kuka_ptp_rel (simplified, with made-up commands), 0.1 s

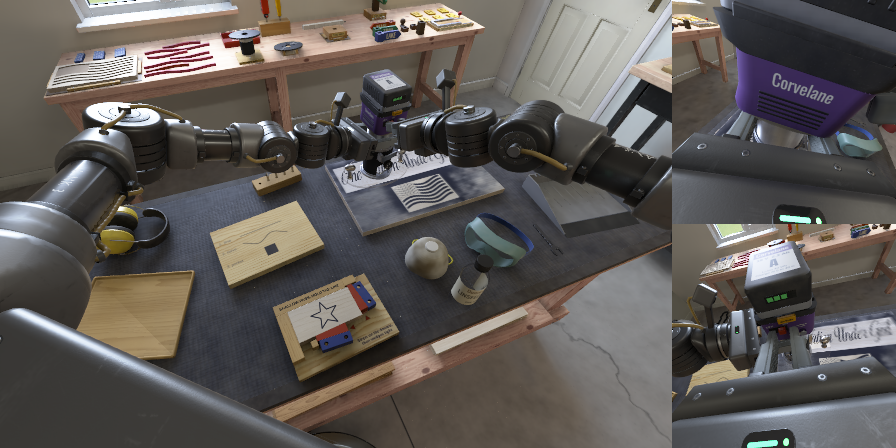R joints 86 10 -92 79 -22 -22 -83, 719 109 290, 63 65 -43, 71 -70 0, 17. L joints 77 35 -101 81 7 -13 -95, 775 148 223, 80 -54 -26, -56 -83 0, 61. Torso joints 831. Base. Head 20 50. Camera 126 28 668, 60 22 -77, 34 -94 0

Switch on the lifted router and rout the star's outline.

R: PTP_REL {A1 0.59, A2 1.94, A3 0.47, A4 3.68, A5 -1.15, A6 -1.42, A7 1.19}
L: PTP_REL {A1 0.00, A2 0.03, A3 -0.01, A4 0.05, A5 0.02, A6 -0.03, A7 -0.01}
L: GRIP(51.2)
